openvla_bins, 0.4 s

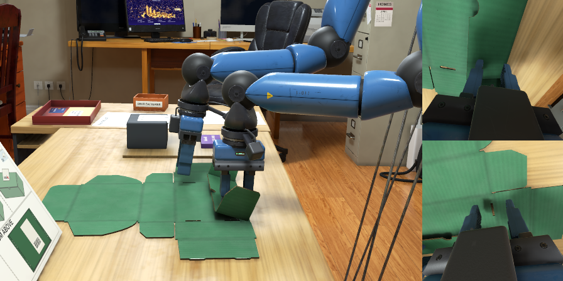R -63 59 1236, -16 96 24, -9 -25 96, 46. L 48 122 1059, -4 97 26, 100 1 9, 33. Base. Camera 421, 2 -97 -26

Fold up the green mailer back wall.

96 112 185 129 132 122 93 128 128 128 128 128 128 93 128 128 128
